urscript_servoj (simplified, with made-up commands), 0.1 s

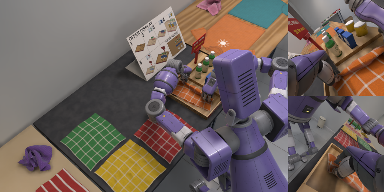R joints 128 56 -91 113 122 -68 -59, 423 -115 31, 0 0 -100, -34 94 0, 0, tips 16 42 123, 23 54 125, 4 51 124, -12 48 122. L joints 119 16 -75 73 89 -64 -16, 604 -73 39, 0 0 -100, -34 94 0, 0, tips 15 -34 123, 20 -47 124, 4 -45 124, -12 -47 122. Torso joints 273. Base. Camera -282 653 1256, 57 -29 -77, -48 -88 -3
right: servoj([2.2280, 0.9751, -1.5919, 1.9750, 2.1264, -1.1918, -1.0241])
right: rq_move(255)
right: set_thumb([0.016, 0.042, 0.123])
right: set_index([0.023, 0.054, 0.125])
right: set_middle([0.004, 0.051, 0.124])
right: set_ring([-0.012, 0.048, 0.122])
left: servoj([2.0683, 0.2723, -1.3112, 1.2789, 1.5526, -1.1221, -0.2750])
left: rq_move(255)
left: set_thumb([0.015, -0.034, 0.123])
left: set_index([0.020, -0.047, 0.124])
left: set_middle([0.004, -0.045, 0.124])
left: set_ring([-0.012, -0.047, 0.122])
set_torso([0.273])
set_base([0.000, 0.000, 0.0000])

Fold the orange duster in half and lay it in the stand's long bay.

right: servoj([2.2244, 0.9648, -1.5938, 1.9764, 2.1200, -1.1814, -1.0162])
right: set_thumb([0.018, 0.060, 0.116])
right: set_index([0.020, 0.040, 0.119])
right: set_middle([0.005, 0.047, 0.122])
left: servoj([2.0681, 0.2709, -1.3098, 1.2730, 1.5537, -1.1231, -0.2803])
left: set_thumb([0.017, -0.052, 0.117])
left: set_index([0.019, -0.034, 0.119])
left: set_middle([0.005, -0.041, 0.122])
left: set_ring([-0.012, -0.048, 0.122])
set_base([0.000, 0.000, 0.0001])
